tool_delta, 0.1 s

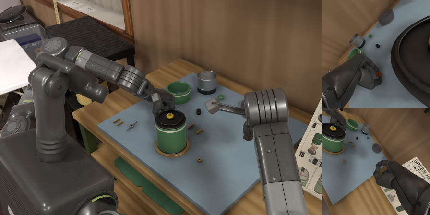R 188 560 586, -1 100 0, 33 1 94, 0, tips 33 78 95, 29 109 121, 5 40 64, -10 38 59, -22 37 54. L -31 713 917, 0 100 0, -80 0 -60, 13, tips 14 -27 124, 15 -65 125, 6 -44 66, -10 -42 59, -22 -40 53. Base. Camera 745, -4 59 81, 100 6 0

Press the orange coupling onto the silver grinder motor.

R500500500t501500500i500501500m500500500r500499500l500500500 L500500498500500500501t500500500i500500500m500500500r500500500l501500500 B500500500
